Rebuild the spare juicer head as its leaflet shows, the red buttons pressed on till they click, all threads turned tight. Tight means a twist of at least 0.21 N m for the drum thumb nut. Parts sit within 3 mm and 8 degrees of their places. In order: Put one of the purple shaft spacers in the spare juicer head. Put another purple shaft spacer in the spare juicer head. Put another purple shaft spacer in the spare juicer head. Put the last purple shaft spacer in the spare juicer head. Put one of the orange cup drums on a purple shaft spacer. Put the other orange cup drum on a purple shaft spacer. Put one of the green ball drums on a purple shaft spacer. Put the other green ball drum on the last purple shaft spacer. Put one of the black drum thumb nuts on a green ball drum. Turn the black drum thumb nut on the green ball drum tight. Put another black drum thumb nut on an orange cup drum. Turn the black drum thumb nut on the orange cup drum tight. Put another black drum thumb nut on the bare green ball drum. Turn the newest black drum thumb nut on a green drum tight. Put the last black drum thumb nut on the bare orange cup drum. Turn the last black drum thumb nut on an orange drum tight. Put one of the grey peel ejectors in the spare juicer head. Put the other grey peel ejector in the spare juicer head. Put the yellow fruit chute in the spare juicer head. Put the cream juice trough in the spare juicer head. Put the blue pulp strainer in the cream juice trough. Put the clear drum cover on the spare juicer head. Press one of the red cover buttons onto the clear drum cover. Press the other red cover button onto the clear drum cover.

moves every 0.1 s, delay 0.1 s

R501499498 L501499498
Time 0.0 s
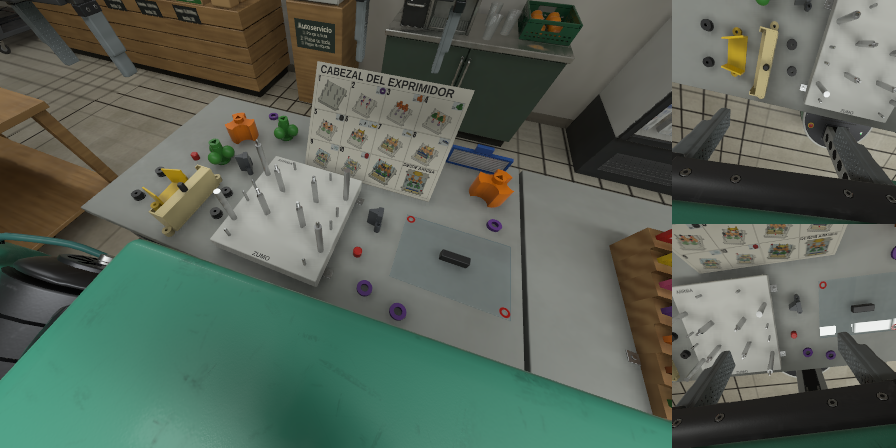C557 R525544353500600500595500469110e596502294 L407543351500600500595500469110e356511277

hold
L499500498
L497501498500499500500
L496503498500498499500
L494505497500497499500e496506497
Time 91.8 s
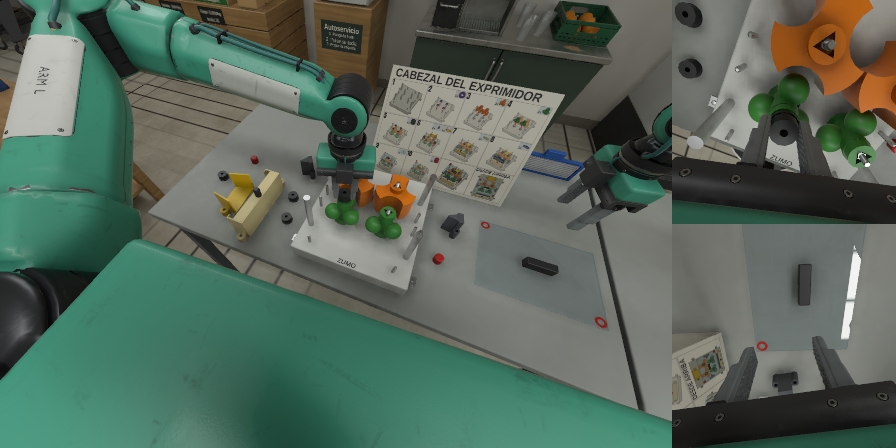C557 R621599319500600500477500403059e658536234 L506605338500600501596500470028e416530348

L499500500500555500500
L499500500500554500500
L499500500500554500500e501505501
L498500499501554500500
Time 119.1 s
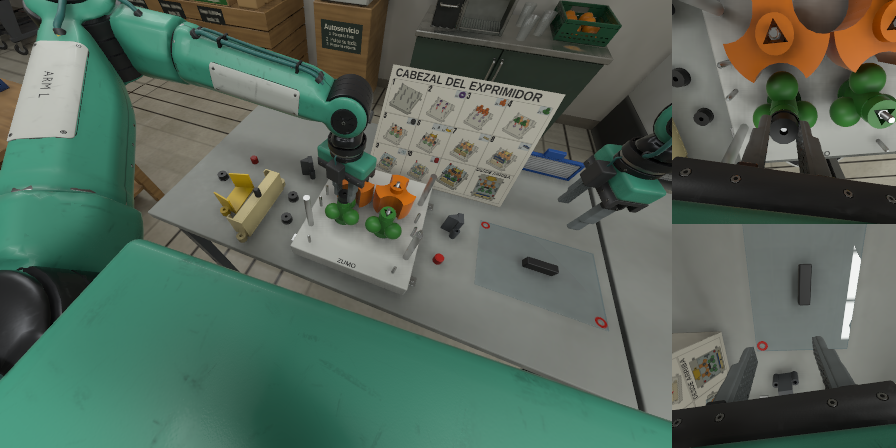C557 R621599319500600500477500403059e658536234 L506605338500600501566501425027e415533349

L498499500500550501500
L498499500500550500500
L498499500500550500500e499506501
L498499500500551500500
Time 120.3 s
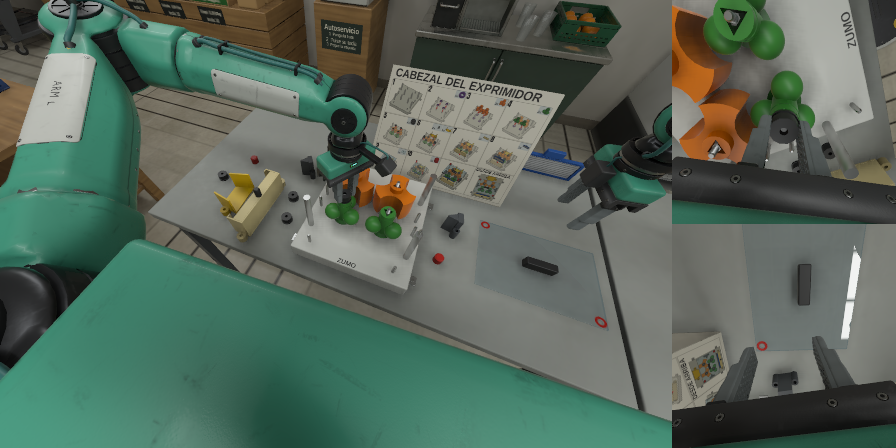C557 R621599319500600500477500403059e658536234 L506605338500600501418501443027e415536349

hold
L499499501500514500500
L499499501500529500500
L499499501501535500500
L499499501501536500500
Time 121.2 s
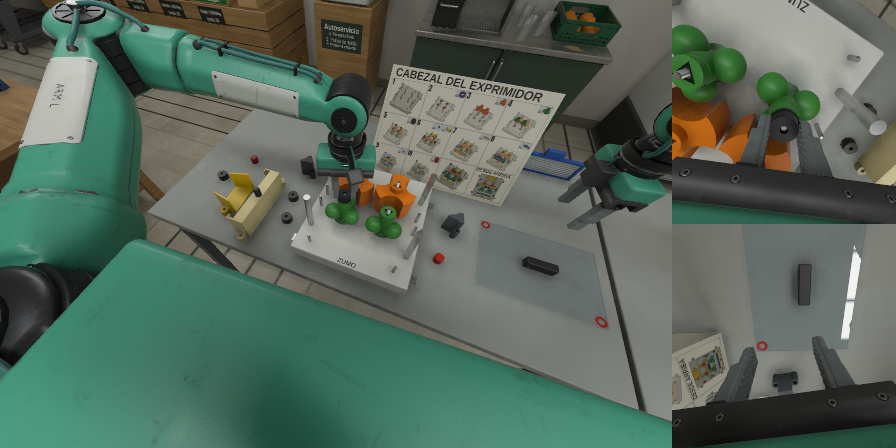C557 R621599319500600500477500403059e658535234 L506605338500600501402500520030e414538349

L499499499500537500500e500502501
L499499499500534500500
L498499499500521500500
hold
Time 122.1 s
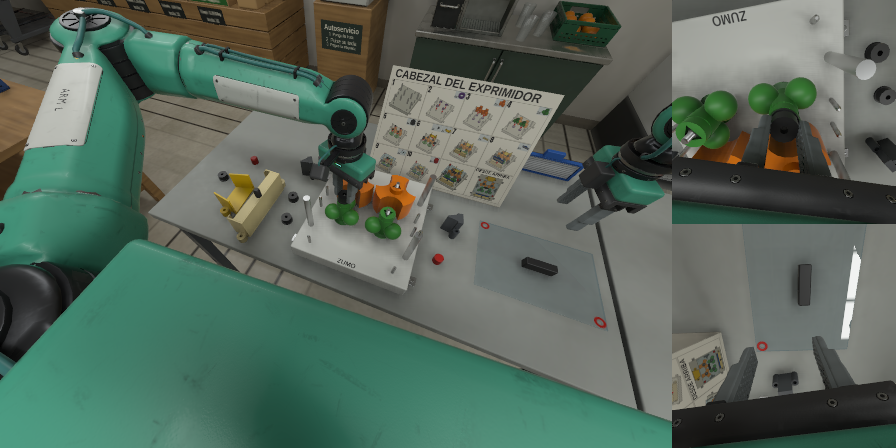C557 R621599319500600500477500403059e658536234 L506606338500600501425499567041e414540350

hold
hold
hold
L498494499
L498485500500499500500
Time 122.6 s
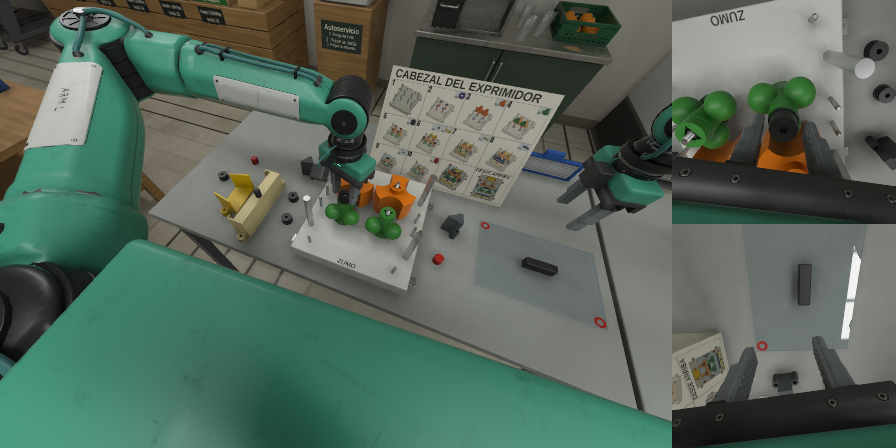C557 R621599319500600500477500403059e658536234 L506605338500600502426499567041e414539350

L492479504500491500500
L482478511499480500500e481489491
L474485517500471500500e474493489
L470498519500466500500e472502489
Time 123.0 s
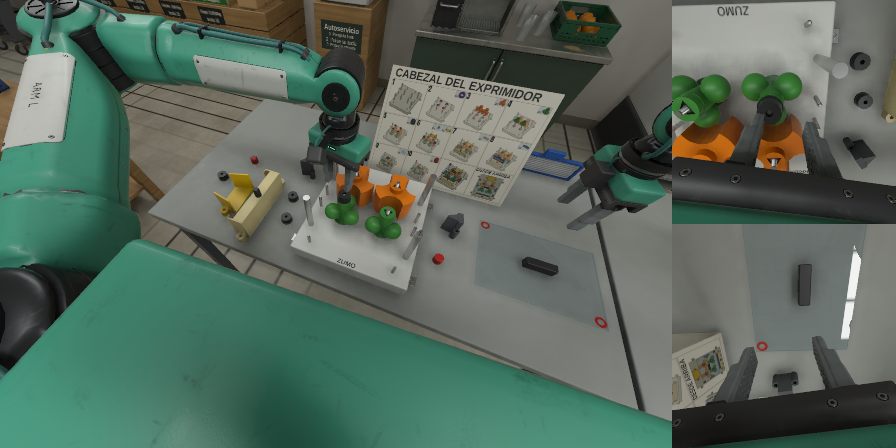C557 R621599319500600500477500403059e658535234 L499596343500600501411499545041e407534346

L468510520500464500508e472508489
L468518521500464500500e471509488
L469521521500464500508
L469525520500463500500
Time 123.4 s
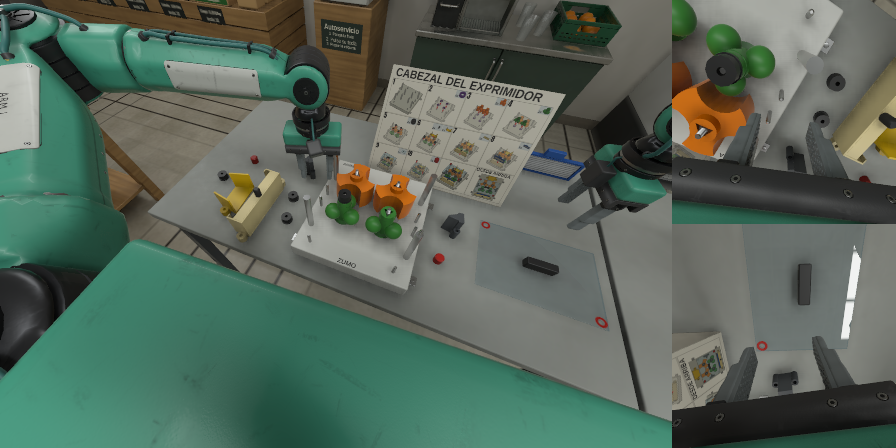C557 R621598319500600500477500403059e658535234 L486603352500600500400500492057e394538341

L469529520500464500500
L468534520500464500500
L471537518500467500500e484514491
L475539516501471500500
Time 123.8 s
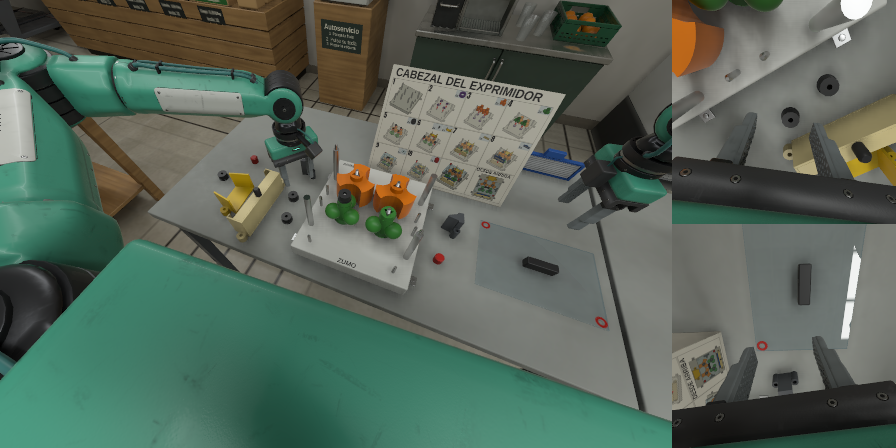C557 R621599319500600500477500403059e658536234 L473618361500600500419500442057e385546336

L482536511501479501500
L489529506500488500500
L496518502500495500500
L499507500
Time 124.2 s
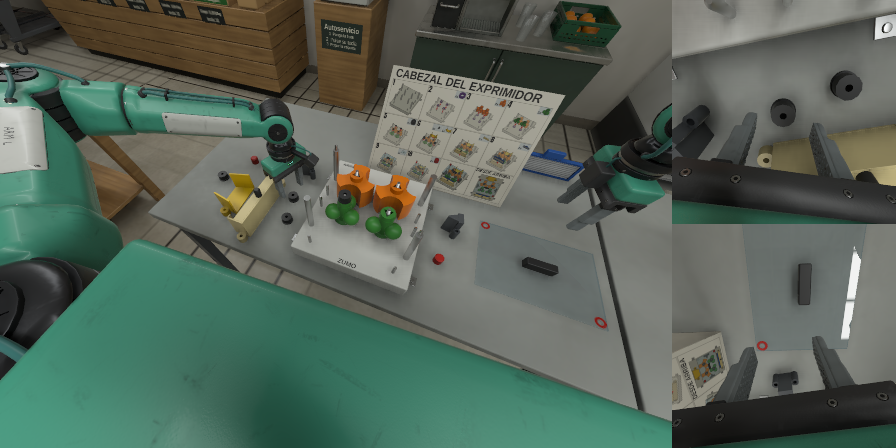C557 R621599319500600500477500403059e658536234 L467631364500600500433500426057e383551335

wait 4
L500499499
hold
hold
L500502499501502500500
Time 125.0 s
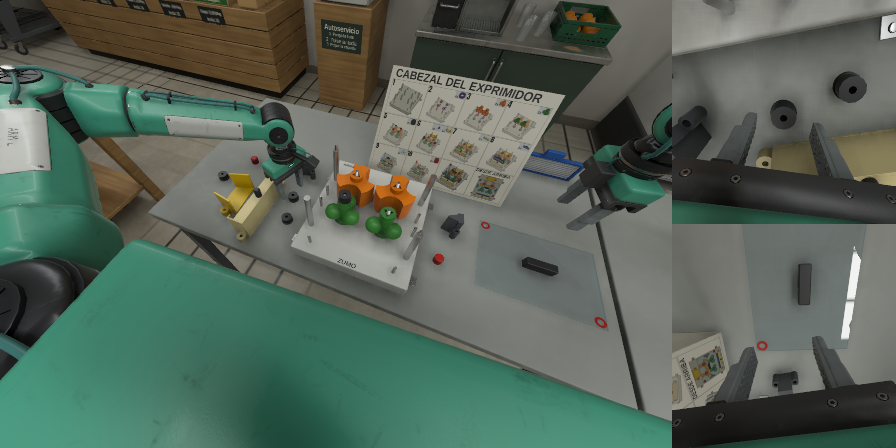C557 R621599319500600500477500403059e658536234 L468632364499600500433500426057e383551335

L501507499501504500500
L501512499500505499500
L500514499500504499500
L499513499500502500500
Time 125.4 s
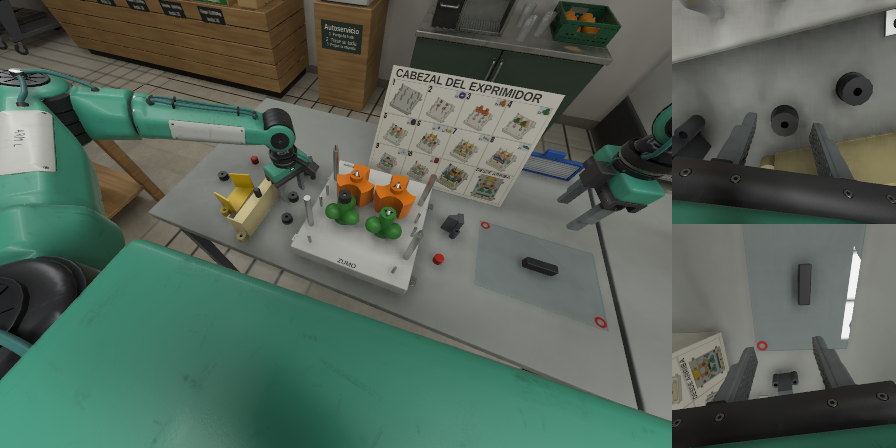C557 R621599319500600500477500403059e658536234 L468636364500600501429501430057e384553335

L500509499
L500504499
hold
hold
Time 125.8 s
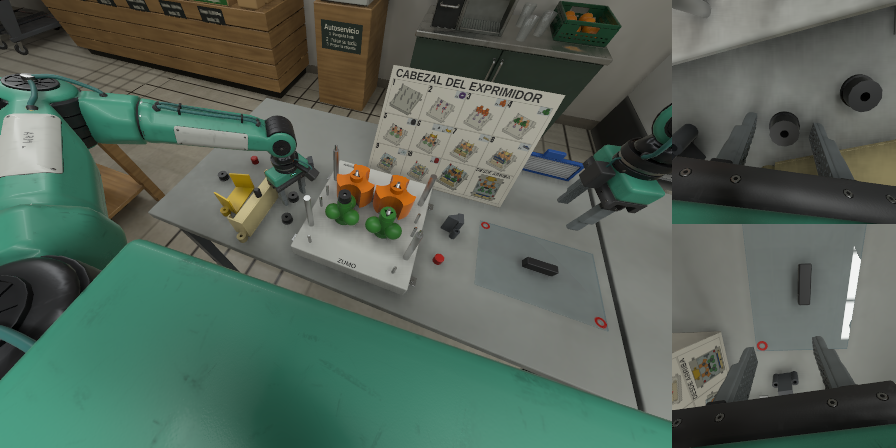C557 R621599319500600500477500403059e658536234 L468639364500600501428500430057e384554336

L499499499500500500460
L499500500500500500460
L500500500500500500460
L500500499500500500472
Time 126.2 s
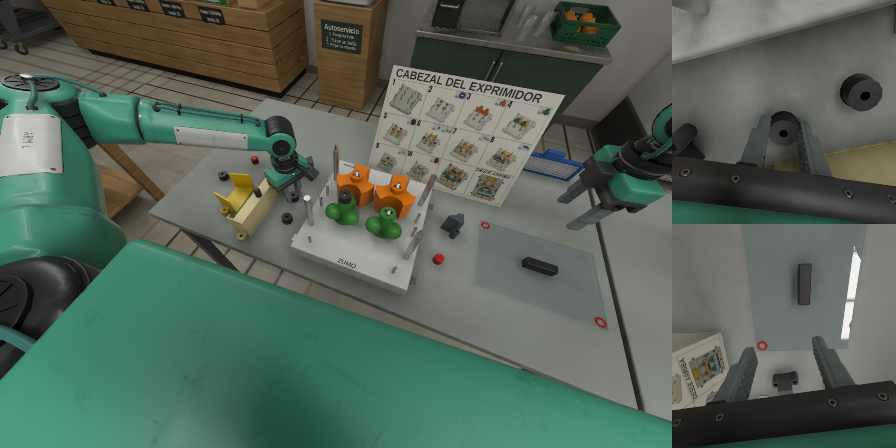C557 R621599319500600500477500403059e658536234 L468639364500600500428500430028e384555336

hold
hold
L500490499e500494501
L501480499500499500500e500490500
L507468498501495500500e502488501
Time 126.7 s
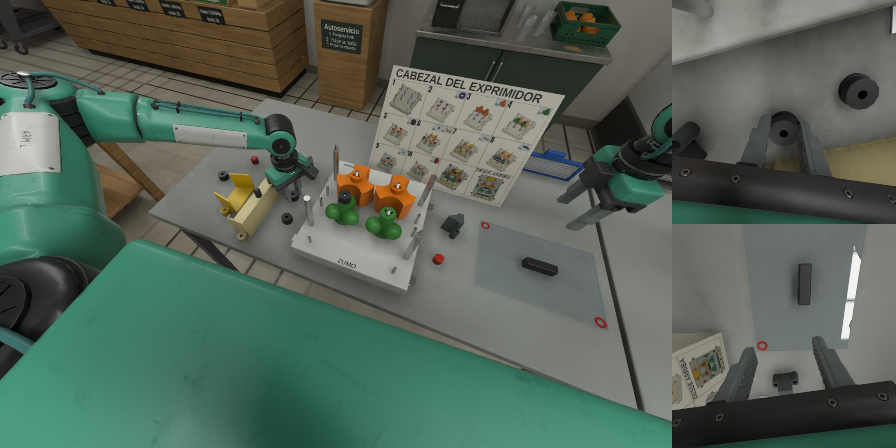C557 R621599319500600500477500403059e658536234 L468636364500600501429500430028e384553335

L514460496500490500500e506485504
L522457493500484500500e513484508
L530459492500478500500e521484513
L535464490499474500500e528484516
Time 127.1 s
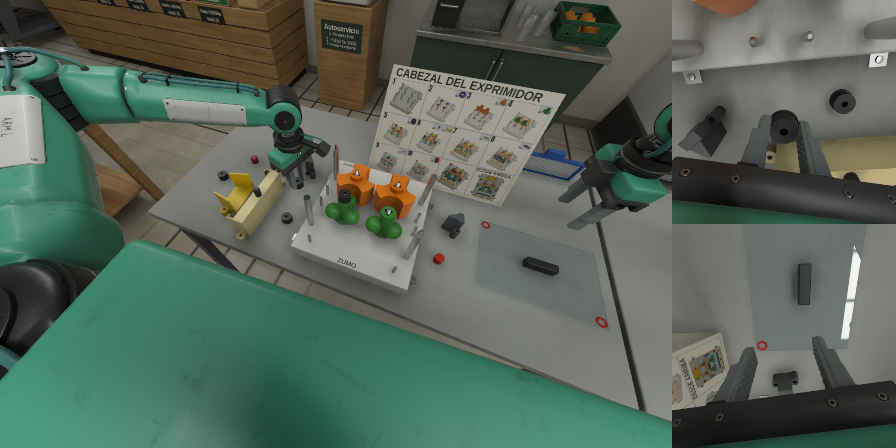C557 R621598319500600500477500403059e658535234 L477617362500600501447501415027e389545339

L539467491499472500500
L541471490500470500500
L543473489500468500500
L544476488500467500500e542484515
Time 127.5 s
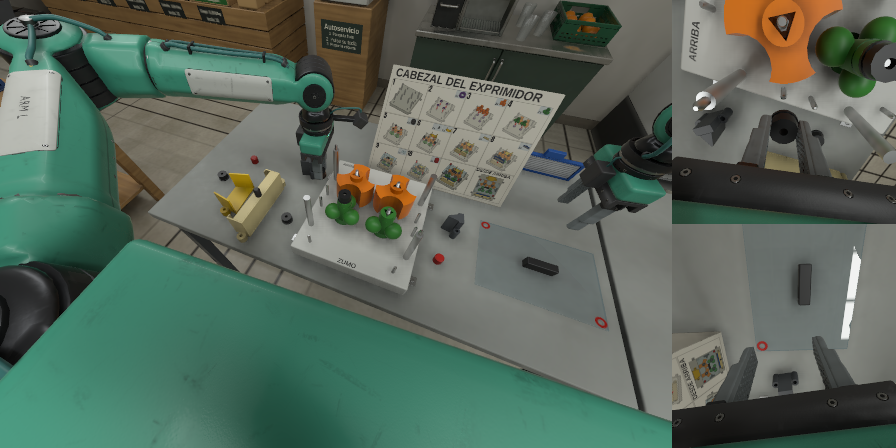C557 R621599319500600500477500403059e658535234 L495605358500600501490501401027e404539346

L545479488500466500500e544483513
L546482488500465499500e547486511
L547485488500465499500e546486508
L546488489500465499500
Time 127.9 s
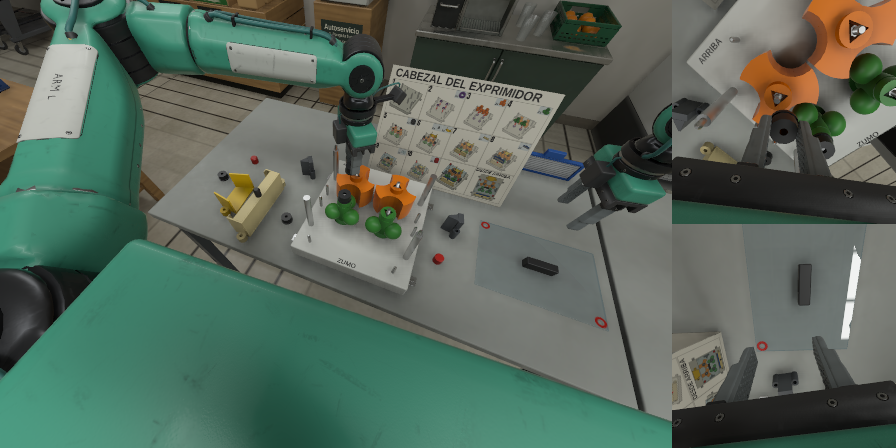C557 R621599319500600500477500403059e658535234 L516597353500600501540501409027e424531350

L545492488500466500500
L544498489500467500500
L540506489500470499500
L527513493501479499500e529503501
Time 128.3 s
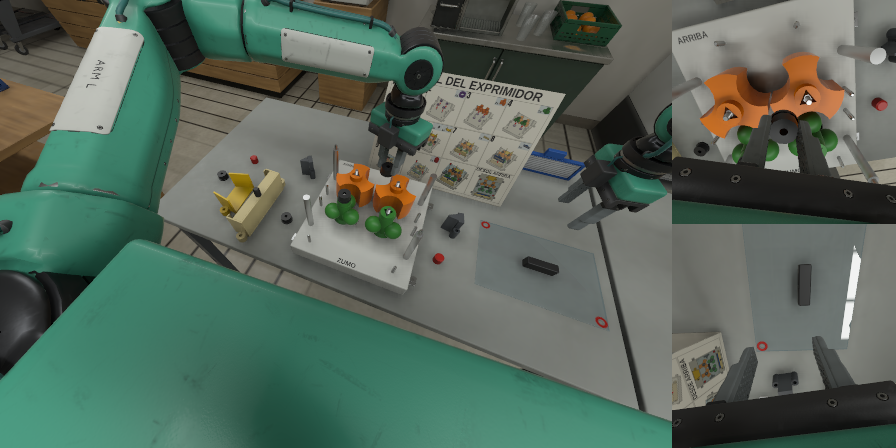C557 R621598319500600500477500403059e658535234 L535596348499600500579501438027e443529352

L513515496501489499500e516505501
L503509498500495499500e507505501
L499503499e503501500
Le501501500
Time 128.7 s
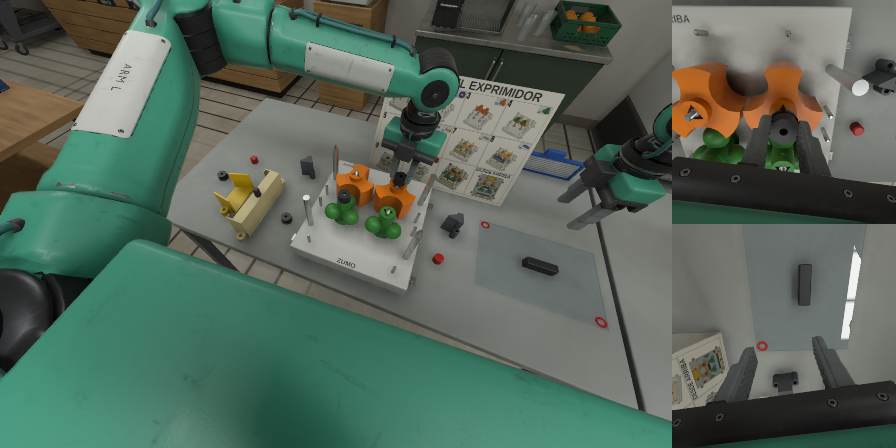C557 R621599319500600500477500403059e658535234 L539601348500600501585500448027e447529352

hold
hold
L499501500499501500500
L499503501498501500500
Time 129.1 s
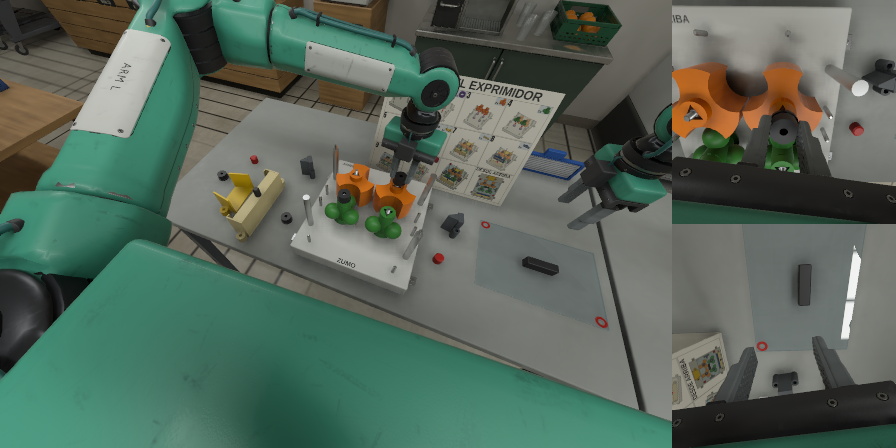C557 R621598319500600500477500403059e658535234 L539601348500600500585500447027e447530352

L499507501
L499508500
L499506499
hold
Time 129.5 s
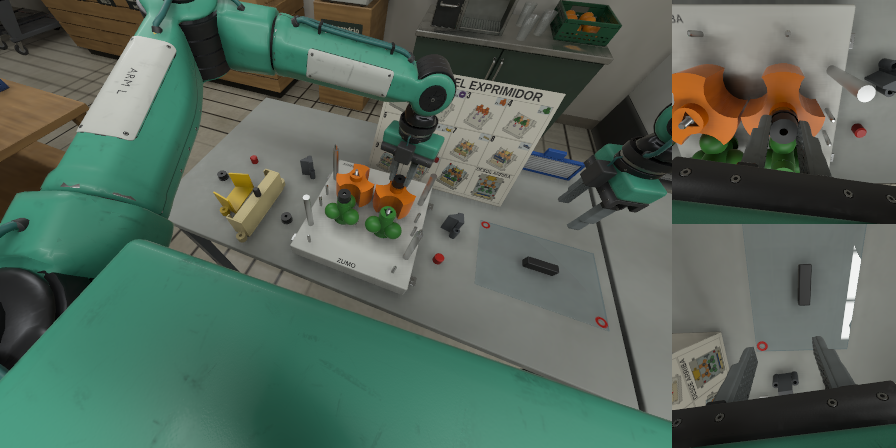C557 R621598319500600500477500403059e658535234 L539604348500600499585499447027e448532352

hold
hold
L499500499500522499500
L499500499500545499500e500509502
L499500499500553499500
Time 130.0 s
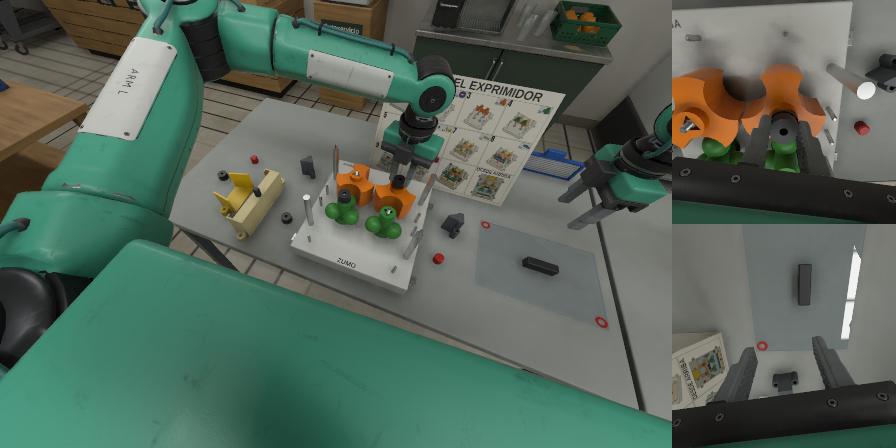C557 R621599319500600500477500403059e658535234 L539604348499600499571500429027e448534353

L499500499500554498500e499510502
L499500499499554498500
L499500500499553498500e500507501
L499500500499553498500
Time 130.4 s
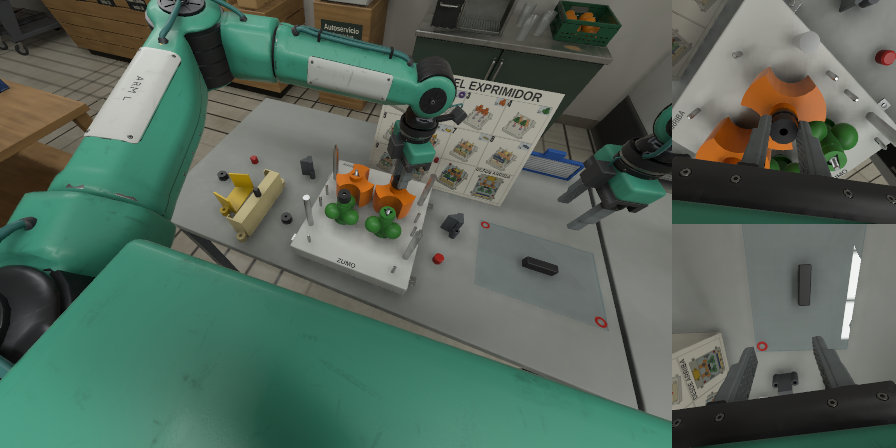C557 R621599319500600500477500403059e658536234 L539604348499600499497499400027e448537353

L499500500499553498500
L499500501499554498500e498510502
L499500501499554499500
L499500501500553499500e499507501
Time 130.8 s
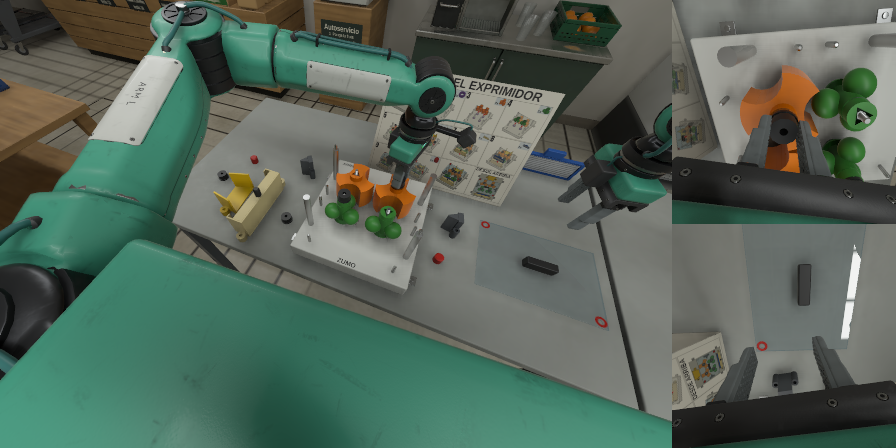C557 R621599320500600500477500403059e658535234 L539604348500600499426499433027e447540354

L499500501500553498500
L499500502500553498500e499507501
L500500502500553498500
L500500502500553498500e501504500
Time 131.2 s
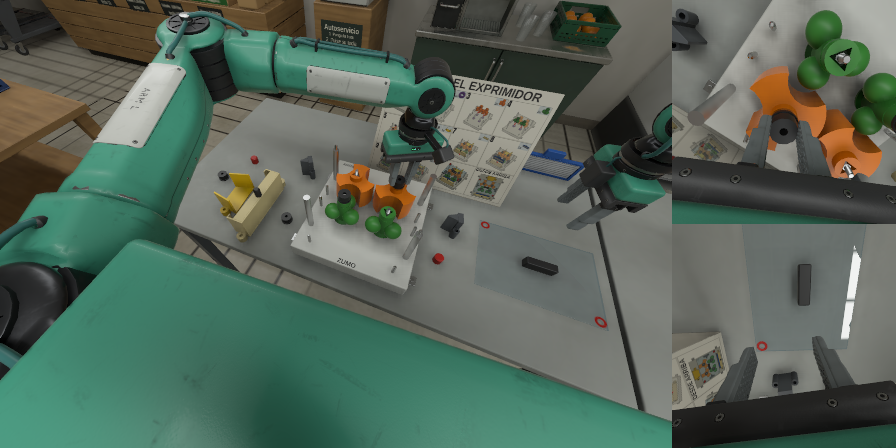C557 R621599320500600500477500403059e658536234 L539605348499600498400499507027e447543354

L500500502500553498500
L501499502500554497500
L501499502500554497500e498507501
L501499501500554497500
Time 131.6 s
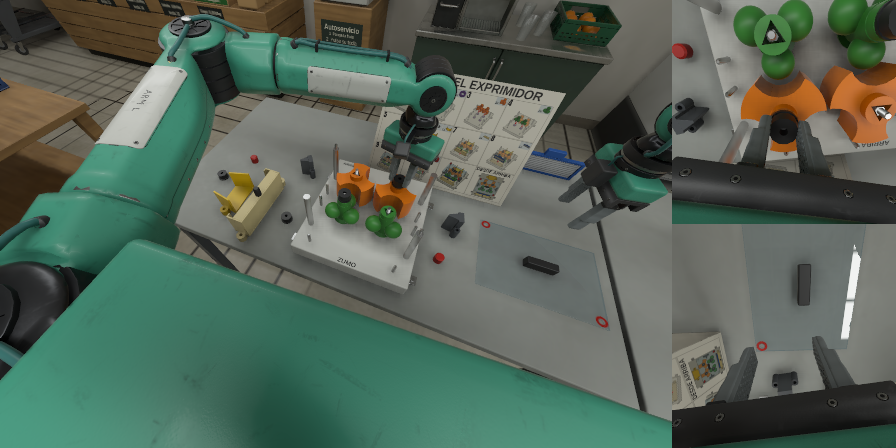C557 R621598320500600500477500403059e658535234 L539603348498600499437500577027e447544354

L501499501499549497500e499503500
L502499501499531497500
hold
L502499500500502498500
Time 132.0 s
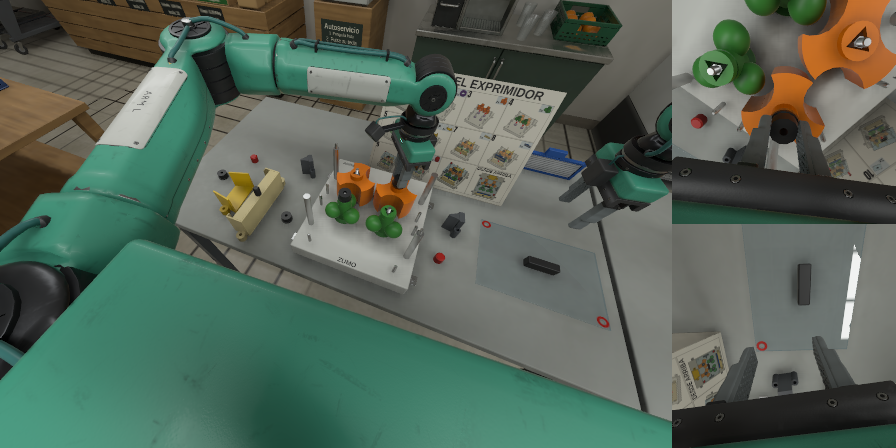C557 R621597319500600500477500403059e658535234 L539603348499600499489501599027e447543354

hold
L502499500500499498514
L502499500500496499500
L501499500500490499500
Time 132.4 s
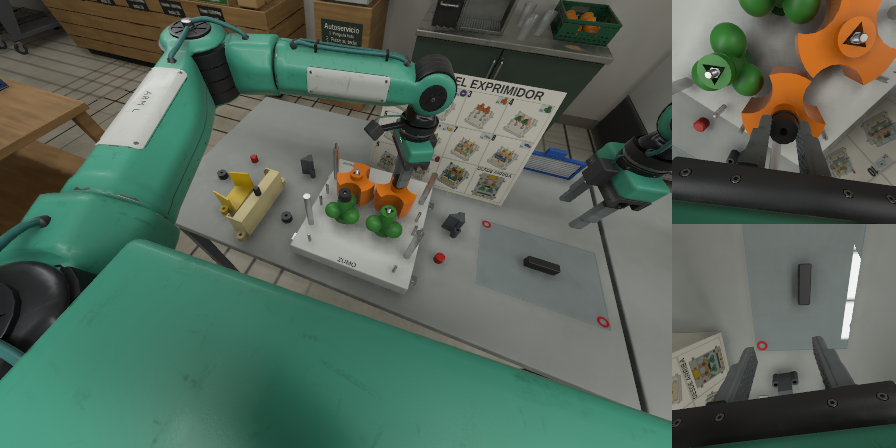C557 R621598319500600500477500403059e658535234 L539603348499600499489501599039e447544354

L499499500500473499500
L498499499500456500500e499499500
L498499499500448501500
L499499499500446501500e502493499
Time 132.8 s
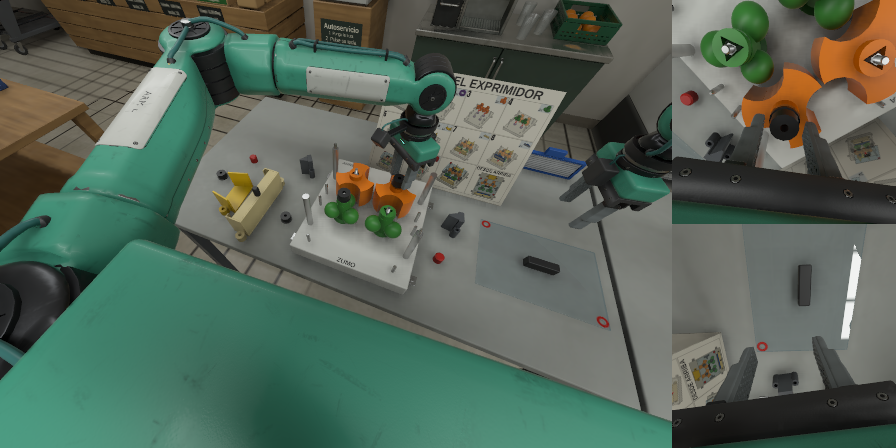C557 R621598319500600500477500403059e658535234 L539603348499600499444501583041e447543354

L499499500500445500500
L499499500500446501500
L498499499500446501500e503495499
L498499499500446501500
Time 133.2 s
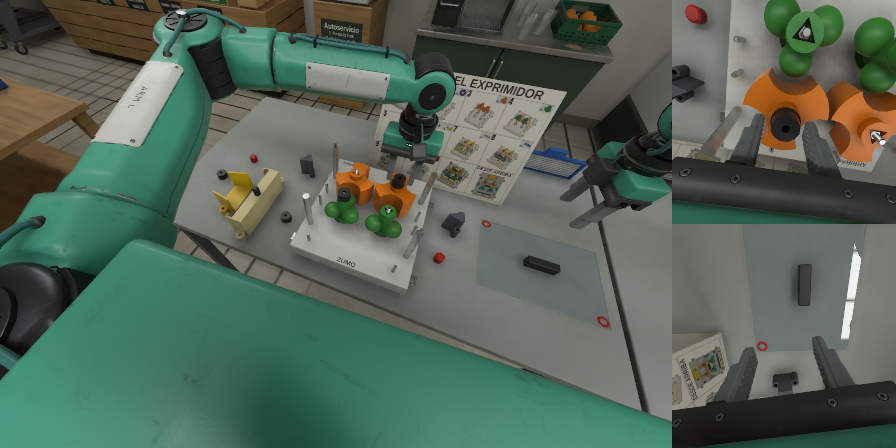C557 R621597319500600500477500403059e658535234 L539603348500600498401500517041e447540354

L499499499500446501500
L499499499500446501500e503493499
L499499500500446501500
L499499499500446501500
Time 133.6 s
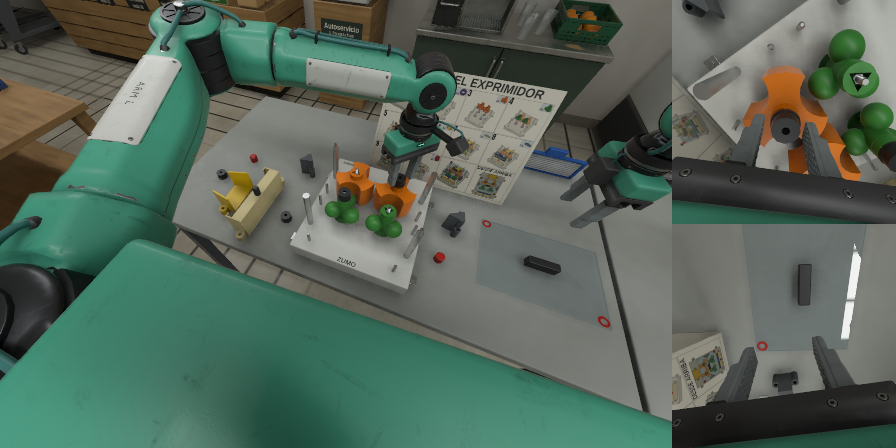C557 R621597319500600500477500403059e658535234 L539602348500600499421499439041e447537353

L498500499500446501500e502494499
L498499499500446501500
L499499499500447501500
L499500499500447501500e504492498
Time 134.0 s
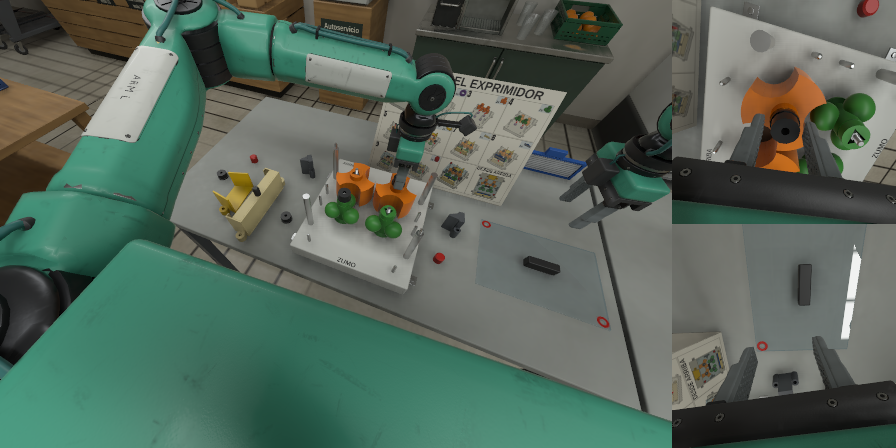C557 R621598319500600500477500403059e658535234 L539603348500600499490499401041e447535353

L499499500500445501500
L499498500500446501500
L498499499500446501500e504492498
L498499499500446501500
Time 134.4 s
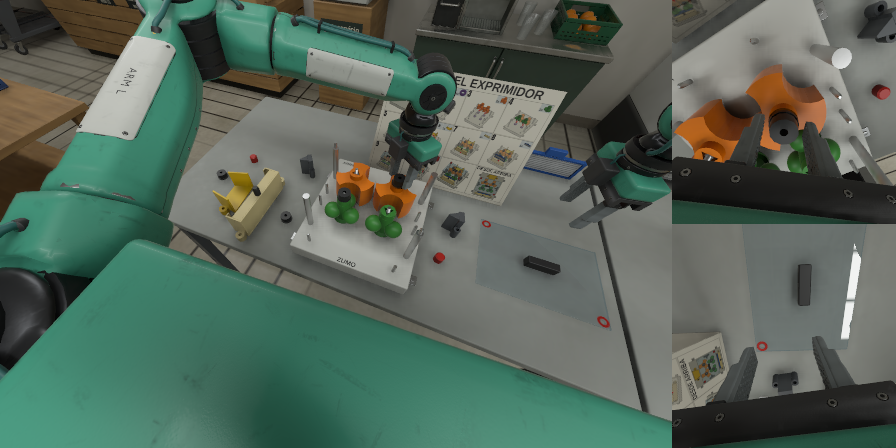C557 R621597319500600500477500403059e658535234 L539603348500600499565499424041e448530352

L499499499500446501500
L499499499500446501500e503492498
L499499500500446501500
L498499500500446501500e503490497
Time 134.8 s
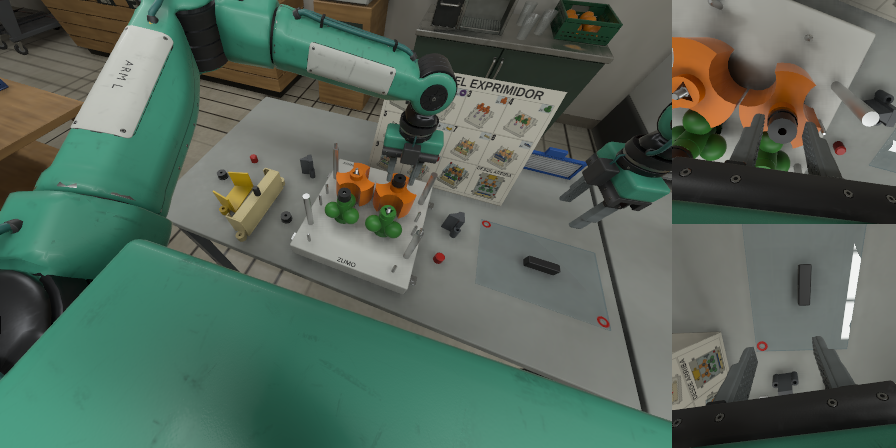C557 R621598319500600500477500403059e658535234 L539603348499600499600501496041e449526351

L498500499500446501500
L499499499501446501500e504488496
L499499499501446501500
L499498499500450500500e503489496
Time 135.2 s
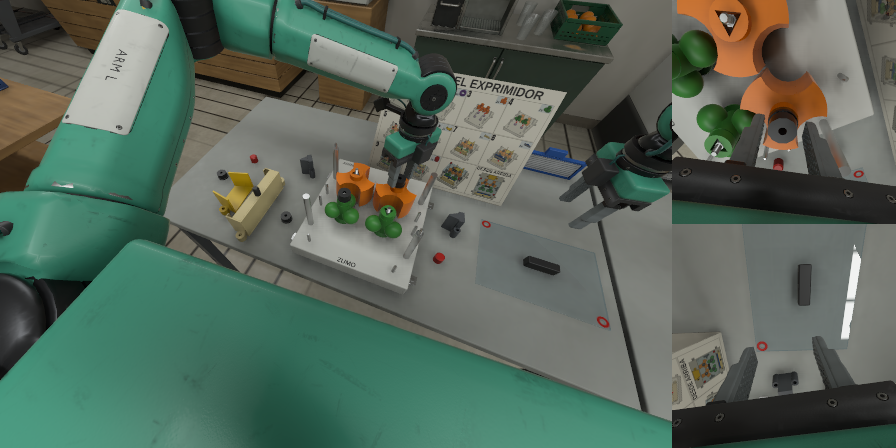C557 R621598319500600500477500403059e658535234 L539603348499600499572501570041e450521349

L498499499500469500500
L498499500500489500500
hold
hold
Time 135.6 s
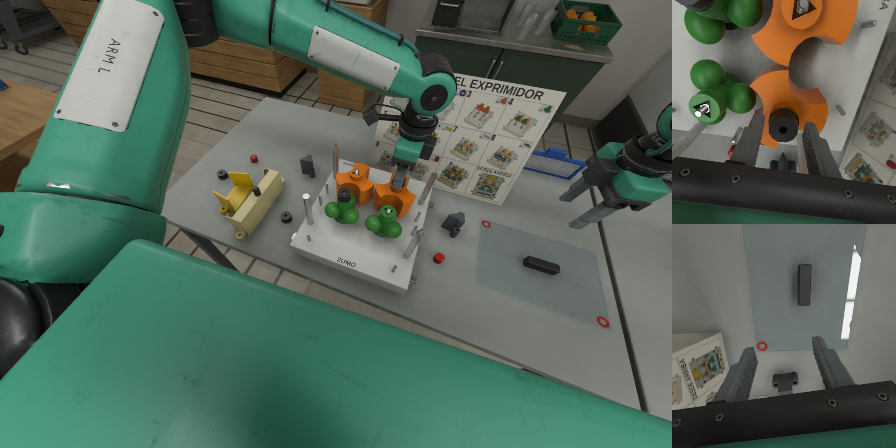C557 R621598319500600500477500403059e658535234 L539603348500600499540501592041e450519348

L499499499
hold
hold
L498499499
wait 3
L499499499500503500460
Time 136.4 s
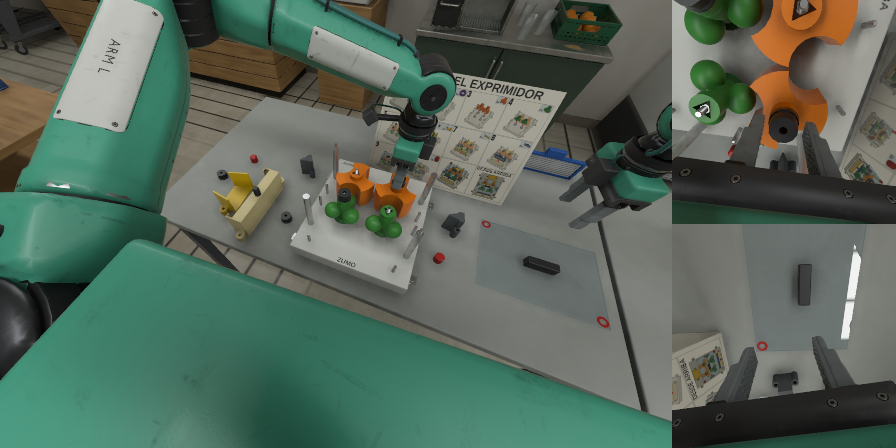C557 R621598319500600500477500403059e658535234 L539603348500600499540501591041e450519348

L499499499500509500500
L499500499500526499500
L499500500500544499500e498511504
L499500500500552499500
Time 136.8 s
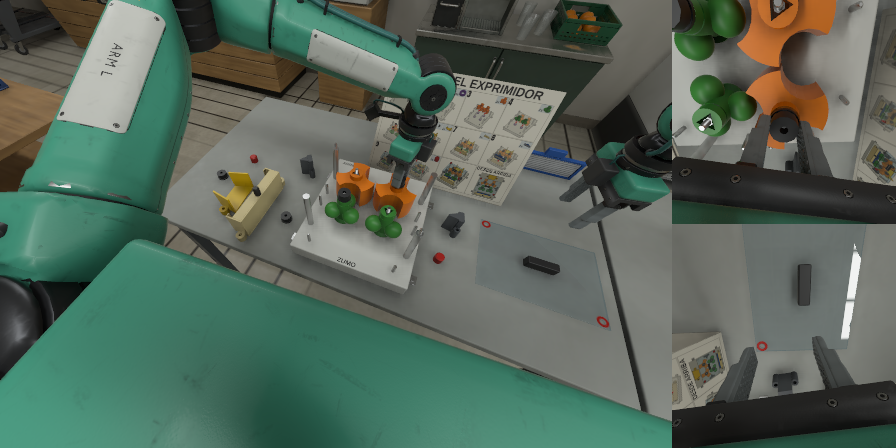C557 R621598319500600500477500403059e658535234 L539603348500600498571501570029e450522349

L499500500500554499500
L499499500500554498500e497513504
L499499500500554498500
L499499500500554498500e498511503
